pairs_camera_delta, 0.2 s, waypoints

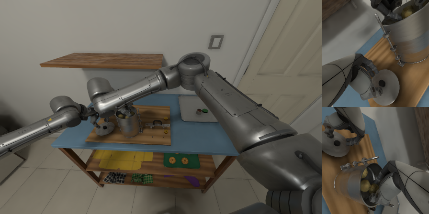R -168 37 597, 48 69 54, -27 -47 84, 17, tips 14 25 134, 16 68 136, 7 48 74, -10 45 66. L -359 100 660, 0 78 62, -37 58 -73, 41, tips 14 -22 134, 26 -79 135, 7 -80 135, -11 -44 72. Base. Head -14 38. Camera 552, 0 -79 -62

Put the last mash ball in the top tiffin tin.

R: position x=+1 y=+11 z=+7 rotation rx=+0.0 ry=-0.1 rz=+0.1 grip=-14 thumb thumb_x=+0 thumb_y=+5 thumb_z=-1 index index_x=+1 index_y=-5 index_z=-1 middle middle_x=+0 middle_y=+0 middle_z=+0 ring ring_x=+0 ring_y=+0 ring_z=+0 | L: position x=+0 y=+0 z=+0 thumb thumb_x=+0 thumb_y=+0 thumb_z=+0 index index_x=+0 index_y=+0 index_z=+0 middle middle_x=+1 middle_y=+0 middle_z=+0 ring ring_x=+0 ring_y=+0 ring_z=+0 | base forward=+0 left=+0 turn_left=+0.0
